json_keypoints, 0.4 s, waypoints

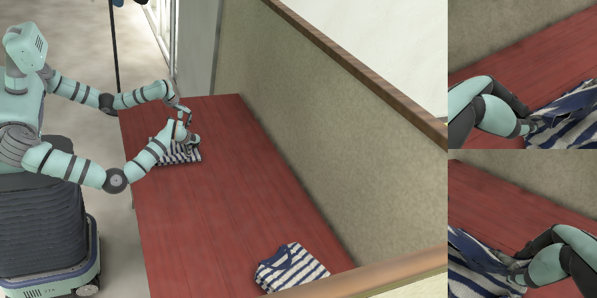R 688 -69 879, -4 43 -90, 100 0 -5, 1, tips 11 28 106, 19 41 105, 4 42 106. L 692 66 880, -5 -43 -90, -100 0 5, 0, tips 12 -29 106, 16 -42 105, 4 -41 107. Base. Camera 401 -1164 1818, 29 71 -64, 95 -28 11
{"right": {"points": [692.9, -120.5, 987.4, 676.9, -69.1, 879.6, 698.3, -69.1, 878.5], "thumb": [11.4, 27.7, 105.8], "index": [19.2, 41.3, 105.2], "middle": [3.6, 42.1, 106.1]}, "left": {"points": [697.4, 117.0, 988.1, 682.0, 65.7, 880.3, 702.0, 65.6, 879.3], "thumb": [12.0, -28.8, 105.6], "index": [16.3, -41.9, 105.3], "middle": [4.2, -40.9, 106.8]}, "base": [0.0, 0.0, 0.000]}

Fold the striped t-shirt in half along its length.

{"right": {"points": [708.5, -116.8, 970.3, 688.1, -66.1, 863.0, 708.0, -66.1, 861.1], "thumb": [13.9, 45.0, 100.6], "index": [16.7, 30.9, 101.8], "middle": [3.9, 36.6, 103.5]}, "left": {"points": [713.5, 118.1, 971.0, 693.0, 67.6, 863.7, 712.9, 67.5, 861.8], "thumb": [13.7, -44.5, 100.7], "index": [16.3, -32.6, 101.7], "middle": [4.2, -34.3, 103.3]}, "base": [-0.1, 0.0, 0.000]}
